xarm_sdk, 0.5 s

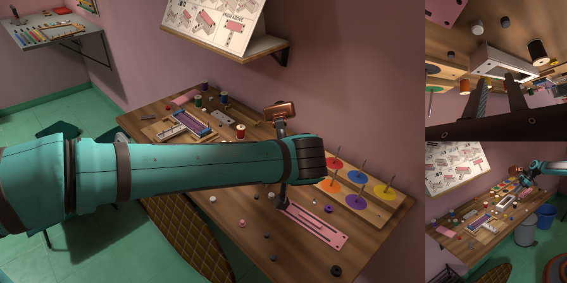R 652 -42 83, 38 56 -74, -83 55 0, 28. Camera 214 -334 588, 51 59 -63, 74 -67 -3
arm.set_servo_cartesian([652.0, -41.8, 83.3, -179.7, 42.6, -123.4])
arm.set_gripper_position(216)

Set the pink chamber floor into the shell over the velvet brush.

arm.set_servo_cartesian([648.2, -185.4, 61.0, -180.0, 37.8, -98.0])
